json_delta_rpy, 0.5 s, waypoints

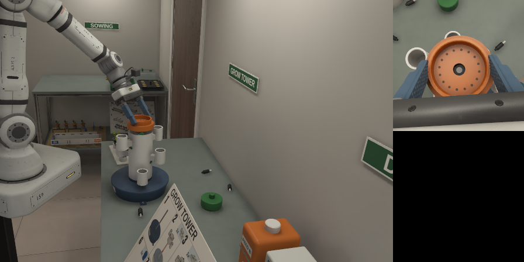R 373 267 1097, 58 -8 -81, -15 -99 -1, 78. Base. Camera 899 -809 1509, -26 90 -36, 95 30 6

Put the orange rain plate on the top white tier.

{"arm": {"position": {"x": 0.1, "y": 0.2, "z": -24.1}, "grip": 0.62}}
